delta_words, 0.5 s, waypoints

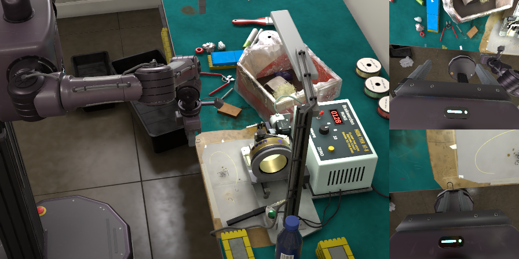R -40 1433 1438, 0 100 0, 17 0 -98, 21. L -10 1081 1686, 0 100 0, 16 0 -99, 110. Camera 1454, -1 70 72, 100 2 0

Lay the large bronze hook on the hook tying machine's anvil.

R left 2 down 12 away 1 L near 1
